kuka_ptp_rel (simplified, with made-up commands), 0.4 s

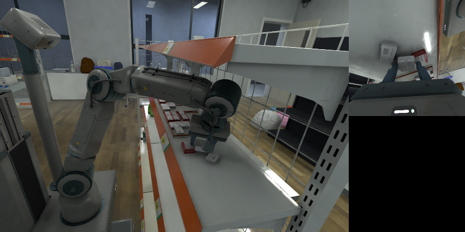R joints -5 18 -45 80 40 103 74, 499 -112 989, 7 52 -85, -94 32 12, 51. Torso joints 258. Base. Camera 290 -560 1280, 22 90 -38, 98 -21 5

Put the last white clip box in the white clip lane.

PTP_REL {A1 0.07, A2 0.08, A3 0.02, A4 0.08, A5 0.03, A6 -0.08, A7 -0.12}
GRIP(31.2)
